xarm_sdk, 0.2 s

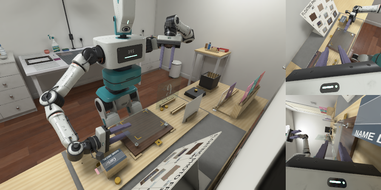R 437 -256 82, 4 99 -15, 0 -15 -99, 44. L 406 37 348, 33 -49 -81, -83 -56 0, 40. Base. Camera 864 -564 626, -61 58 -53, 68 74 3
right.set_servo_cartesian([436.9, -256.1, 82.1, -98.7, -0.2, -2.1])
right.set_gripper_position(293)
left.set_servo_cartesian([405.5, 36.9, 348.1, -179.8, -35.9, -56.3])
left.set_gripper_position(269)
base.move(0.0, 0.0, 0.0)

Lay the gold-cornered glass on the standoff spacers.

right.set_servo_cartesian([436.5, -254.7, 82.1, -98.7, -0.2, -2.1])
right.set_gripper_position(559)
left.set_servo_cartesian([405.5, 36.9, 348.3, -179.7, -35.9, -56.3])
base.move(-0.1, 0.0, 0.0)
